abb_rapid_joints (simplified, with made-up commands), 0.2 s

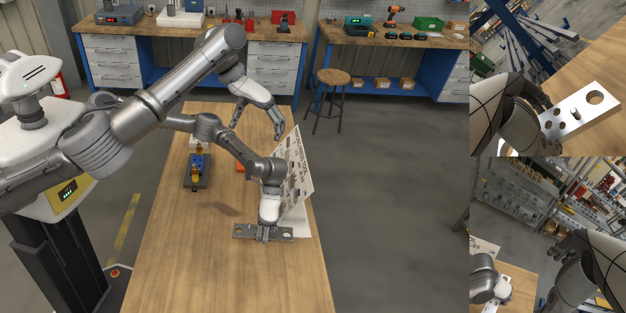R joints 121 23 -68 51 -100 92 -126, 660 129 573, 0 0 -100, 100 0 0, 104, tips 9 -10 133, 25 112 135, 7 113 135, -11 113 131. L joints 59 43 -50 83 92 -67 -39, 715 148 132, 0 0 -100, -17 99 0, 50, tips 13 -17 134, 26 -83 135, 7 -83 135, -11 -47 60. Torso joints 835. Base. Camera 786 -555 1031, -20 75 -63, 96 28 3
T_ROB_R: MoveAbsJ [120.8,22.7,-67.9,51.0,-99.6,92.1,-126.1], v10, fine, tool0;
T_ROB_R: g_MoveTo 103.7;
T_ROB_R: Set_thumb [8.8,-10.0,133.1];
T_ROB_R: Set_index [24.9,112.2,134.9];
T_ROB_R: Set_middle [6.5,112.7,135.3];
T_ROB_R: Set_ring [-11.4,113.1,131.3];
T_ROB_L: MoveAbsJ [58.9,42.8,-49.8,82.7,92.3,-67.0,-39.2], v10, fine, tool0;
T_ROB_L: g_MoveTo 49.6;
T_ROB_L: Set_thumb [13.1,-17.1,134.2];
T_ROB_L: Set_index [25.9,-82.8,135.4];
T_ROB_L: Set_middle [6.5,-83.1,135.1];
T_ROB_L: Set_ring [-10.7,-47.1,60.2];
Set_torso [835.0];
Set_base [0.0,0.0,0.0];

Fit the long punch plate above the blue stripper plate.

T_ROB_R: MoveAbsJ [120.9,22.8,-67.9,51.4,-99.6,92.2,-125.9], v10, fine, tool0;
T_ROB_R: Set_thumb [8.8,-9.9,133.1];
T_ROB_L: MoveAbsJ [57.9,48.7,-46.9,89.0,98.7,-72.8,-44.7], v300, fine, tool0;
T_ROB_L: g_MoveTo 35.0;
T_ROB_L: Set_thumb [17.1,-60.8,120.1];
T_ROB_L: Set_index [23.5,-60.1,129.5];
T_ROB_L: Set_middle [5.8,-62.2,128.1];
T_ROB_L: Set_ring [-10.6,-46.5,60.3];
